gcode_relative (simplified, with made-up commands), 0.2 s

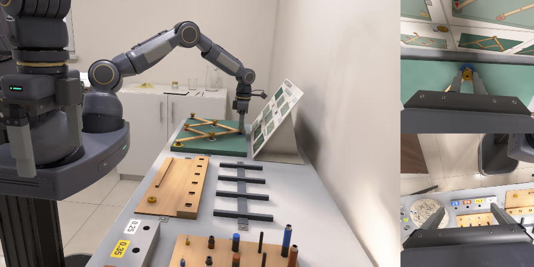R 268 -420 255, 0 0 -100, 0 100 0, 110. L 563 468 60, 0 0 -100, -1 -100 0, 24. Base. Camera 543 -799 430, -12 94 -31, 99 14 4

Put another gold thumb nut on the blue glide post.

T2 G91 G1 X-0.3 Y0.0 Z-0.3 A0.0 B0.0 C0.0 S0.0
